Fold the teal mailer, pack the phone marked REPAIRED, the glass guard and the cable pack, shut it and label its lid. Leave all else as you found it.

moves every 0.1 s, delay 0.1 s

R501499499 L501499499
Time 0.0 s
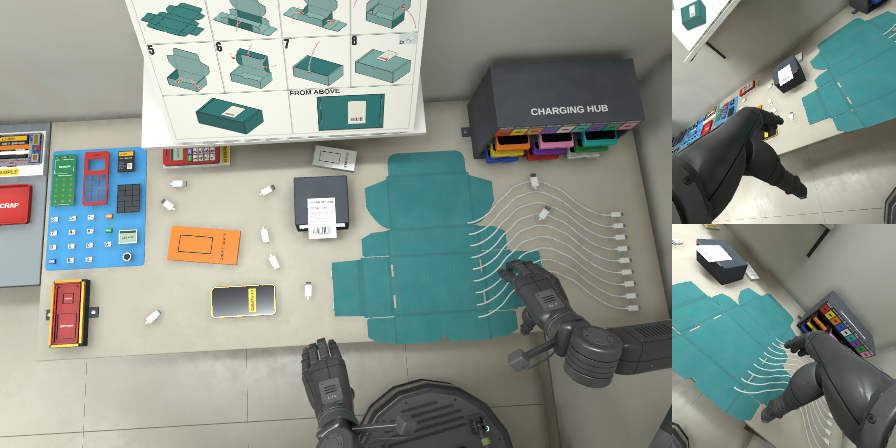C578 R587745266500600500474500597096t515488623i521606624m504606625r487607622l472604602e670718246 L502746232500600500526500403096t515512623i521394624m504394625r487393622l472396602e445725169

R501496499 L501495499
R501488498501500500500e498496499 L501488498501500500500e502500503
R501478497e497490497 L501478497e504496504
R501470497e497483495 L501471497e506490504
R501467498e497479495 L501468498e507485505
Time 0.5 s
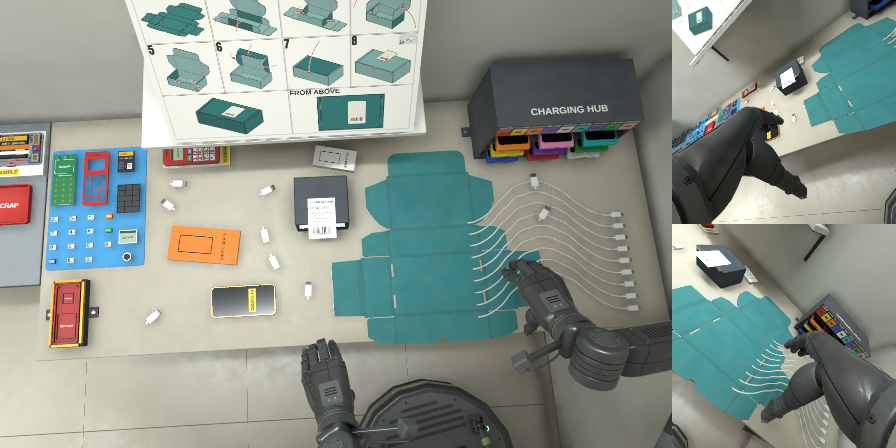C578 R587739266500600501474499597096t515488623i521606624m504606625r487607622l472604602e669716246 L502741231500600501526501403096t515512623i521394624m504394625r487393622l472396602e446725170

R500472499e498479495 L501472500e506485504
R500477500e499481495 L500477501e505487502
R500480501e500482495 L500479500e505487501
R500479501e500482495 L500480500e505487501
R501482500e500484496 L500482499e505489501
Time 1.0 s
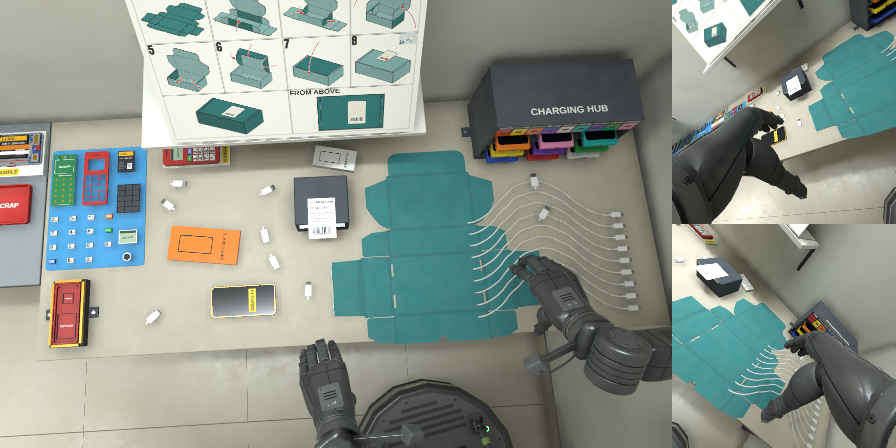C578 R587727266500600501474499597096t515488623i521606624m504606625r487607622l472604602e668706243 L502729232500600501526501403096t515512623i521394624m504394625r487393622l472396602e448718171

R501487499e500487496 L501486500e505493501
R500493500499500500500e500493497 L501492500499500500500e505498501
R500498500 Le503502502
hold
hold
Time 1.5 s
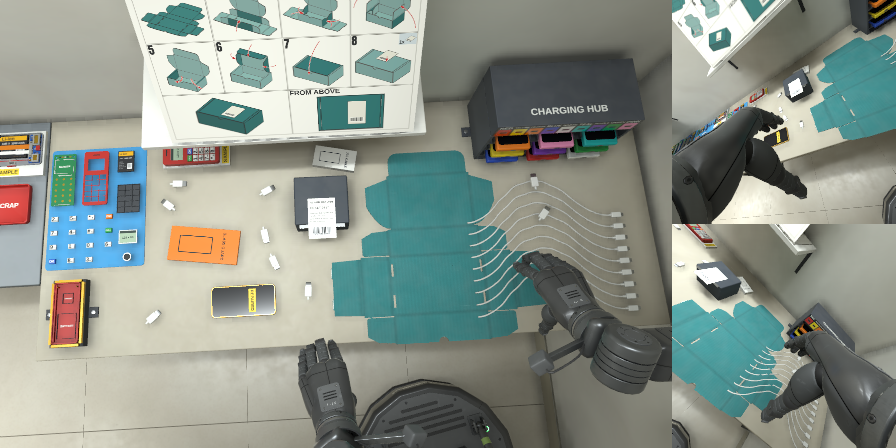C578 R587723266500600500474501597096t515488623i521606624m504606625r487607622l472604602e668701242 L502725232500600500526500403096t515512623i521394624m504394625r487393622l472396602e450715171

hold
L501498499
hold
Li501500500r500508501l500501501
Li502500500m501500500r500538496l502520507
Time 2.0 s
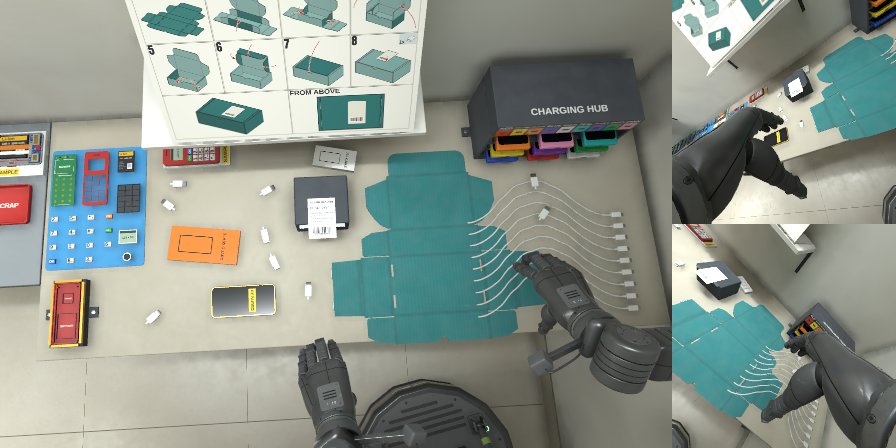C578 R587723266500600500474500597096t515488623i521606624m504606625r487607622l472604602e668702242 L502725232500600500526500403096t515512623i521394624m504394625r487393622l472396602e450716172

Lm502500500r502563471l505552499
Li502500500r502555450l507563472
Lr502529451l505543453
Lr501506471l502516460
Ll500500483
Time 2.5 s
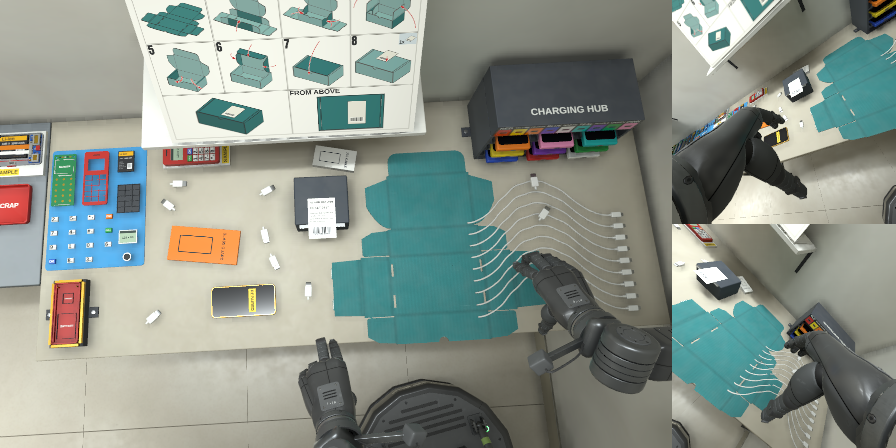C578 R587723266500600500474500597096t515488623i521606624m504606625r487607622l472604602e668702242 L502725232500600500526500403096t515512623i524395624m506394625r489460572l479462571e450716172

Lr501499497l501500497
Ll501500498 B500503498
Lr500500499 B502513491
B504527481
Ll500500499 B506541472
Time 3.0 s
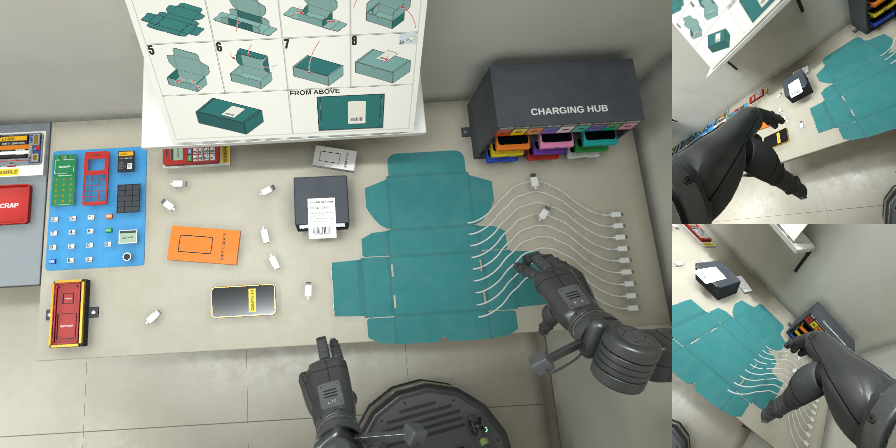C578 R587723266500600500476500597096t515488623i521606624m504606625r487607622l472604602e667702241 L502724233500600500524500403096t515512623i524395624m506394625r490460566l479462561e449716173

B508551465
Ll500499499 B509556462
B509556461
B508552464
B507544469
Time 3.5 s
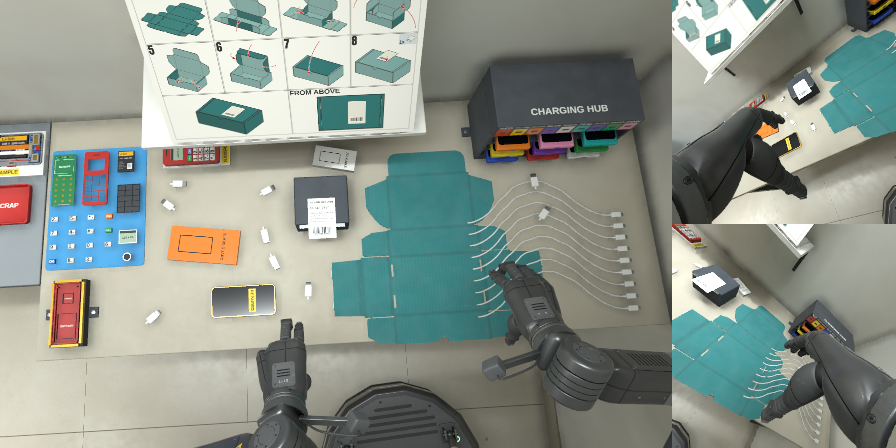C578 R573723262501600500489500599096t515488623i521606624m504606625r487607622l472604602e652701228 L484725240500600500512500401096t515512623i524395624m506394625r490460566l479461560e427716187

B505533477
B503520486
hold
hold
hold
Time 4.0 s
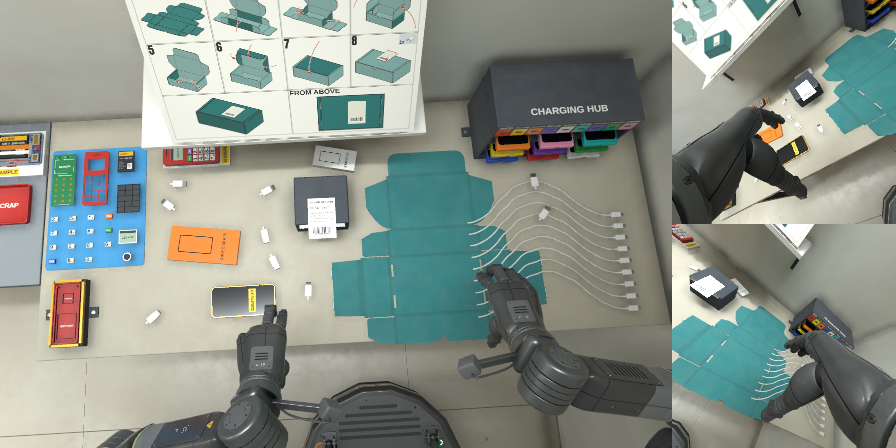C578 R568723261500600500494500600096t515488623i521606624m504606625r487607622l472604602e643702221 L478725245500600500506500400096t515512623i524395624m506394625r490460566l479461560e416716197

hold
hold
hold
hold
hold
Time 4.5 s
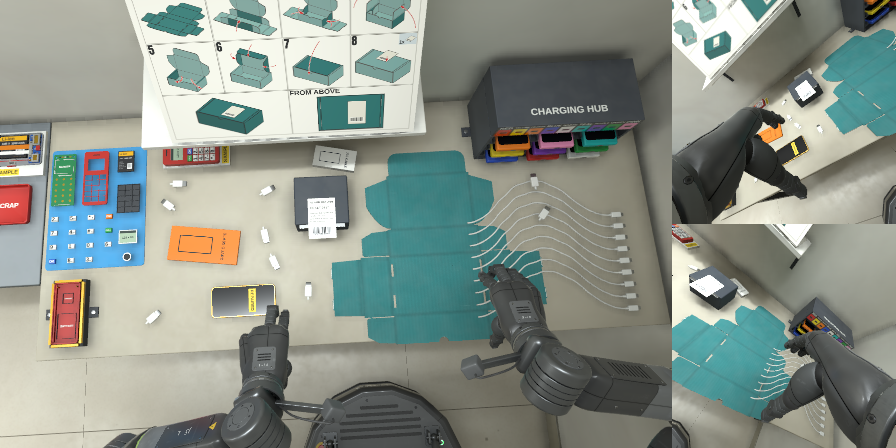C578 R568723261500600500494500600096t515488623i521606624m504606625r487607622l472604602e643702221 L478725245500600500506500400096t515512623i524395624m506394625r490460566l479461560e416716196

hold
hold
R498500498499500501500
R495502496497500504500
R490505494495500508500
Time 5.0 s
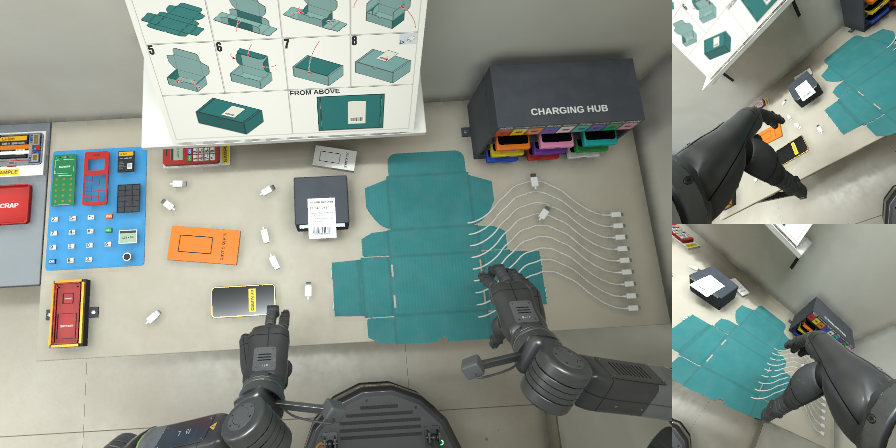C578 R568723261500600499494501600096t515488623i521606624m504606625r487607622l472604602e643702221 L478725245500600500506500400096t515512623i524395624m506394625r490460566l479461560e416716196

R486508492492501511500e502503499
R482509490489501514500e502504499
R477509487486502518500e502506499
R473508483483503521500e503510499
R470506481480505524500e502511499
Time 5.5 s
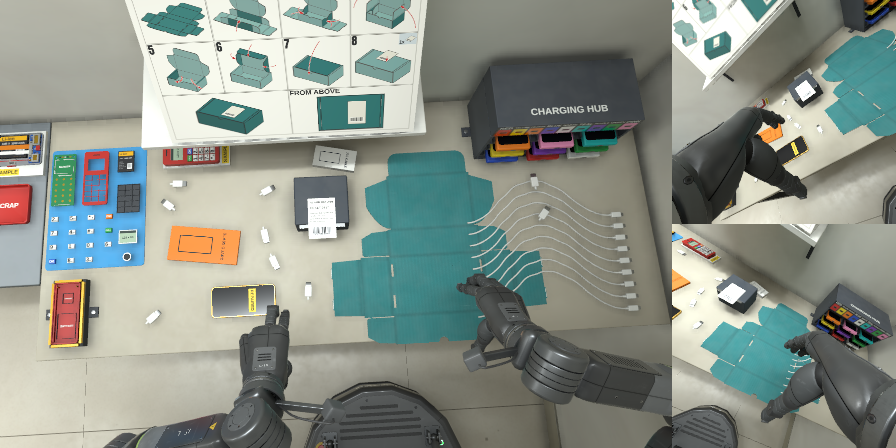C578 R559728256478596482494517598096t515488623i521606624m504606625r487607622l472604602e643704221 L478724245500600500506500400096t515512623i524395624m506394625r490460566l479461560e416716196

R467502479476507527500e504512498
R465497479472509530500e503514498
R465491479468511532500e502515498
R466482482464514533500e503515497
R469474487459517534500e504516496
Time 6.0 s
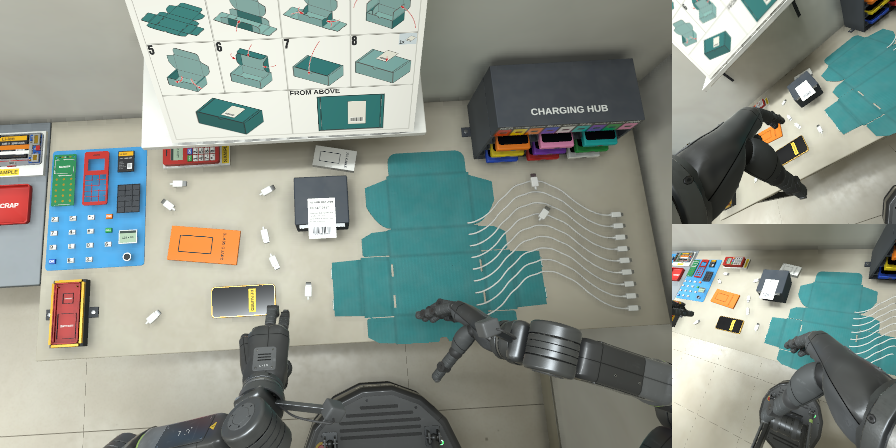C578 R541726245435560453490555583096t515488623i521606624m504606625r487607622l472604602e644710221 L478725245500600500506500400096t515512623i524395624m506394625r490460566l479461560e416716196

R473466495455519535500e504516496
R478460506451521535500e504516496
R486455518448522535500e504513495
R495454531444524535500e505511494
R505458544442524534500e505511494
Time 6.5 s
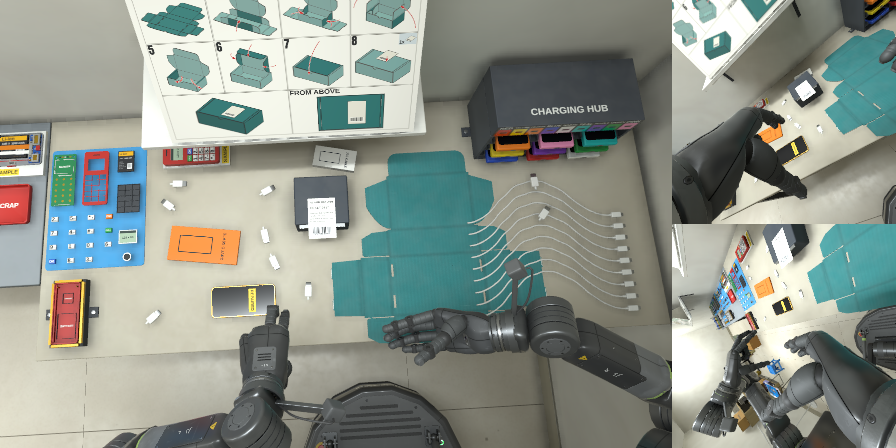C578 R529705248409476467466590529096t515488623i521606624m504606625r487607622l472604602e646717219 L478724245500600500506500400096t515512623i524395624m506394625r490460566l479461560e416716196

R515466556439525534500e505512494
R525477567436525535500e505512494
R535493573434526535500e505511493
R544511576433526535500e505512493
R551528574433526535500e505511492
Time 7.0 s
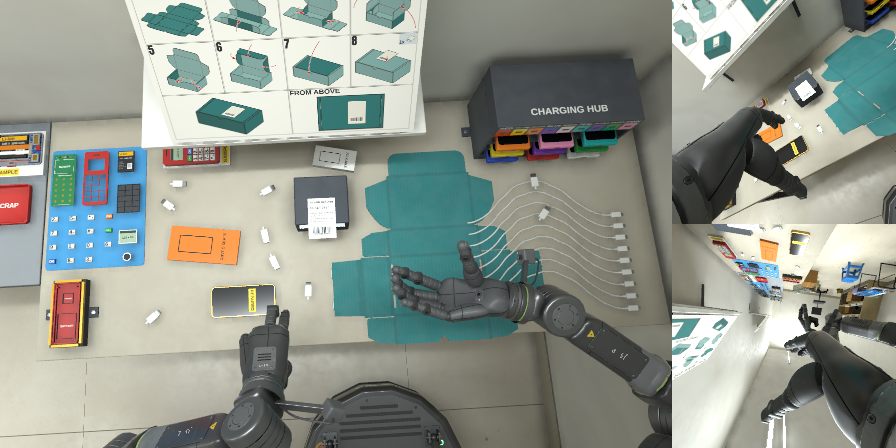C578 R542693285446443562417545468096t515488623i521606624m504606625r487607622l472604602e649722216 L478724245500600500506500400096t515512623i524395624m506394625r490460566l479461560e416716196

R554546567434526535500
R556560557435526535500
R556573544436527535500
R555579530439528533500
R554575516443529529500
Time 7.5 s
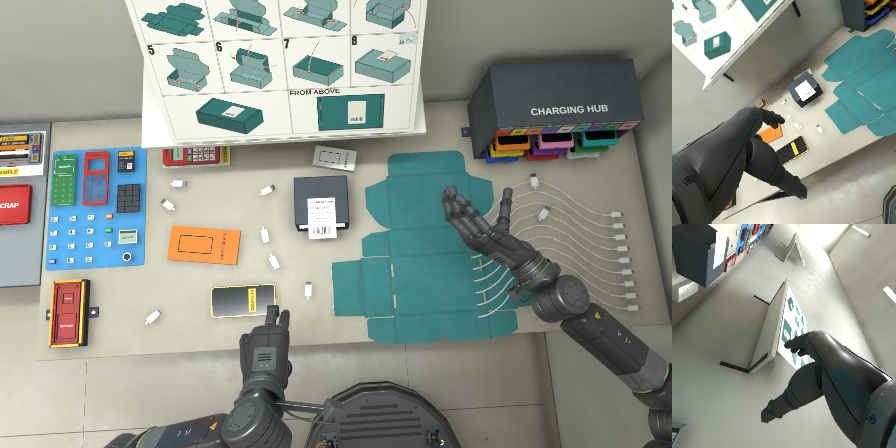C578 R567721312493514599403474497096t515488623i521606624m504606625r487607622l472604602e651726213 L478725245500600500506500400096t515512623i524395624m506394625r490460566l479461560e416716196

R553562505449530524500
R552548496455529519500
R549537488460528516500e508485496
R544530481464526514500e509484495
R540522477467524512500e508483495
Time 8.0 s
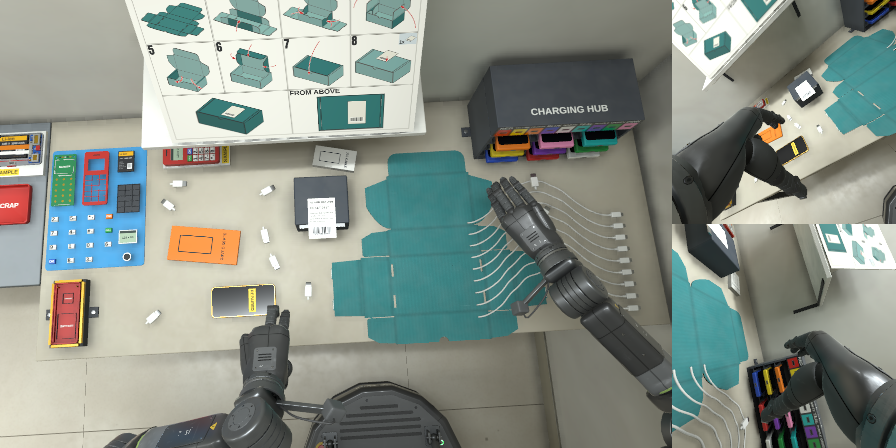C578 R592750311515581557431467565096t515488623i521606624m504606625r487607622l472604602e654724210 L478725245500600500506500400096t515512623i524395624m506394625r490460566l479461560e416716196

R534517473470522510500e507484495
R530511472473520508500e507484494
R525508471475518507500e506486495
R521503472478516507500e505488495
R516501474481513506500e504491496
